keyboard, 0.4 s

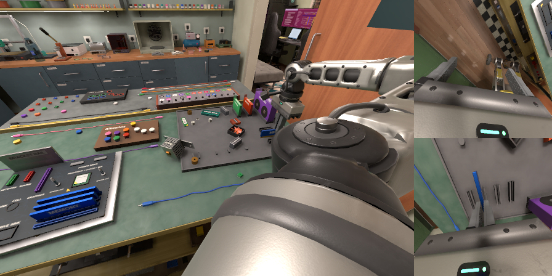R 278 351 484, 0 100 1, -20 0 98, 6. L -499 121 -204, 0 100 0, 57 0 82, 110. Base. Head -55 40. Camera 438, 0 64 77, 100 0 0

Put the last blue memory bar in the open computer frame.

R> a67 r14 s35 q1 x6
